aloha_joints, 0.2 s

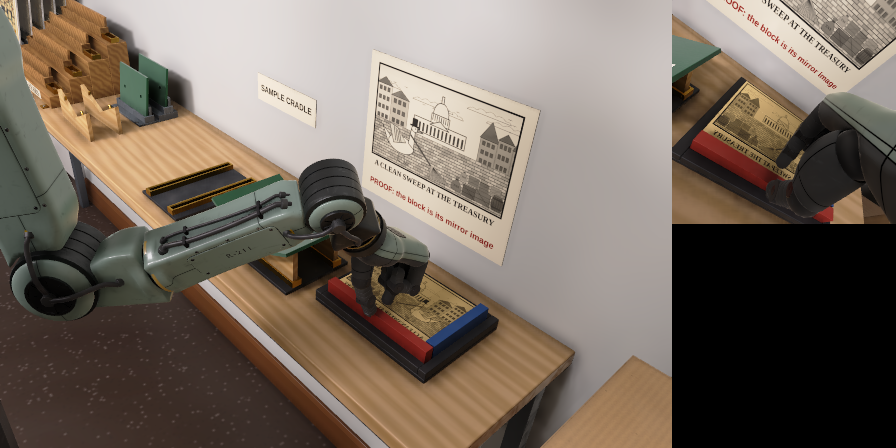R joints 69 3 112 21 -85 -33, 332 -407 66, -1 0 -100, 85 -52 -1, 8, tips 19 37 149, 21 74 150, 9 54 76, -14 52 68. Torso joints 612. Base. Camera -346 -540 646, 80 25 -55, 32 -95 5
[1.204, 0.058, 1.961, 0.371, -1.490, -0.581, 0.07, 0.019, 0.037, 0.149, 0.021, 0.074, 0.150, 0.009, 0.054, 0.076, -0.014, 0.052, 0.068, 0.612, 0.000, 0.000, 0.000]

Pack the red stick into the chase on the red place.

[1.204, 0.067, 1.981, 0.370, -1.519, -0.570, 0.07, 0.019, 0.037, 0.149, 0.021, 0.075, 0.150, 0.008, 0.053, 0.083, -0.014, 0.049, 0.076, 0.612, 0.000, 0.000, 0.000]
